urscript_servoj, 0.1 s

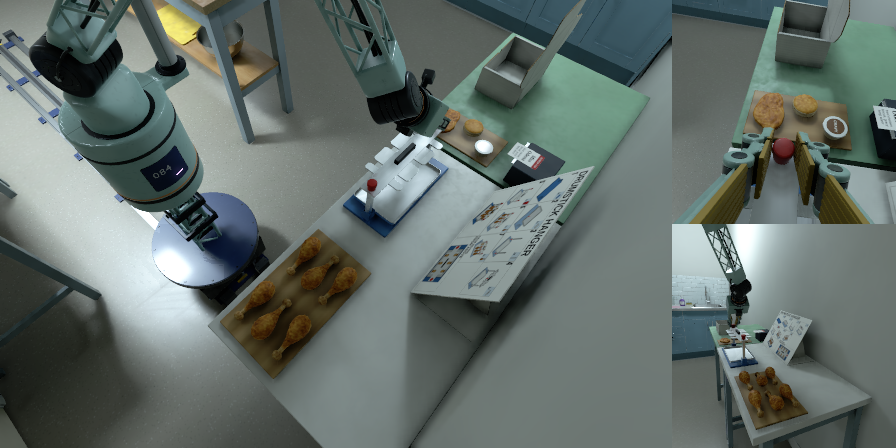R joints -26 43 109 84 39 41, 692 567 186, 0 70 -71, 100 1 2, 27. Torso joints 225. Base. Camera 982 -157 956, -32 35 -88, 74 67 -1
servoj([-0.4618, 0.7481, 1.8950, 1.4706, 0.6844, 0.7198])
rq_move(216)
set_torso([0.225])
set_base([0.000, 0.000, 0.0000])

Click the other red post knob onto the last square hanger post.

servoj([-0.4617, 0.7477, 1.8954, 1.4715, 0.6851, 0.7193])
rq_move(190)
